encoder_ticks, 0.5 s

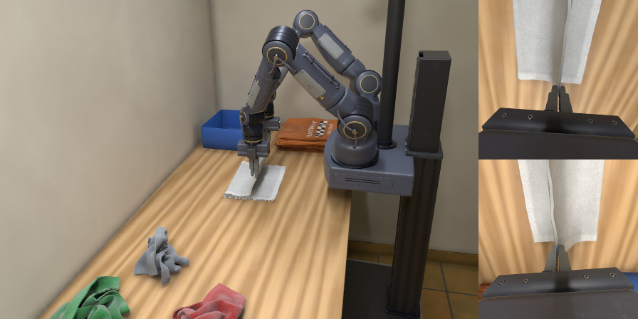R joints -17 49 2 105 -35 38 -49, 438 -69 110, 0 0 -100, 99 10 0, 3. L joints 4 39 7 115 -46 35 -42, 412 186 108, 0 0 -100, -99 -11 0, 3. Torso joints 575. Base. Camera -35 1531 809, 32 -85 -41, -94 -33 -5
1860,2604,2066,3239,1655,2478,1493,3,2092,2496,2124,3357,1526,2446,1568,3,575,0,0,2048

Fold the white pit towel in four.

1822,2668,1997,3319,1598,2331,1578,0,2026,2573,2011,3431,1401,2291,1716,5,575,0,0,2048
